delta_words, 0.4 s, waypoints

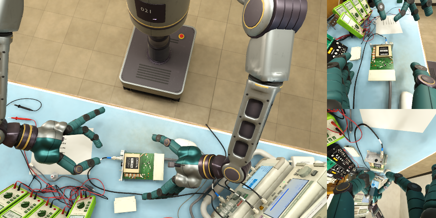R -260 906 41, 69 71 -14, 0 19 98, 37, tips 0 -38 231, 37 163 207, 0 27 233, -37 163 208. L -19 950 -20, -74 67 -1, 5 6 100, 202, tips 0 120 232, 37 -117 234, 0 -117 234, -37 -117 234. Camera 1970, 1 97 23, 100 -1 0

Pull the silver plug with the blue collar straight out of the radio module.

R right 14 down 46 near 20 tipaway 10 cw 8 tipleft 1 close 11t500508498i500498501m500492497r500499501 L right 1 tipaway 0i500500500m500500500
